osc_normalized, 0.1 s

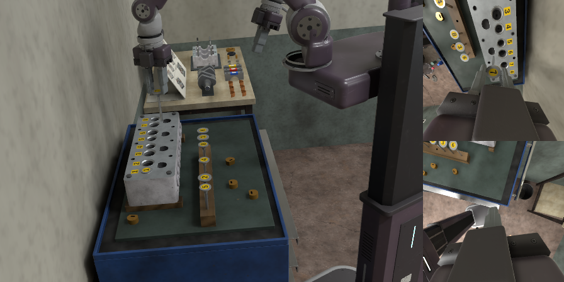R 344 160 272, 2 40 -92, 100 -4 0, 0. L 289 536 254, -1 1 -100, 76 65 0, 32. Base. Camera -854 950 736, 78 -39 -48, -48 -87 -8

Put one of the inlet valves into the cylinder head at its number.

[0.000, 0.000, 0.000, 0.000, 0.000, 0.000, 1.00, 0.108, 0.005, -0.052, 0.000, 0.000, 0.000, 1.00, 0.000, 0.000, 0.000]
